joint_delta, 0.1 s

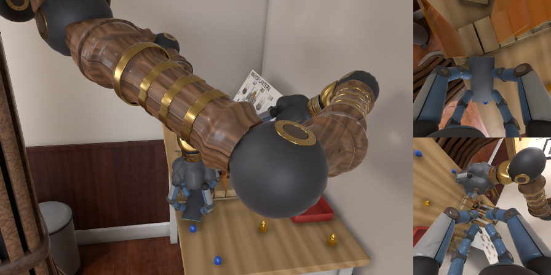R joints 87 76 -96 111 124 -80 -38, 493 -327 292, -17 75 -64, 59 60 54, 30, tips 0 -25 179, 24 0 179, 0 25 179, -24 0 179. L joints -7 70 -109 103 61 -89 -66, 390 -190 54, 16 14 -98, 99 -7 15, 65, tips 0 42 177, 42 -4 177, 3 -42 177, -42 3 177. Torso joints 406. Camera -123 -893 694, 55 71 -44, 80 -60 3

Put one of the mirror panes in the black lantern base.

Ri500500500m500500500r500500500 L498502504500504496500485t500493498i489504496m497511496r512497496
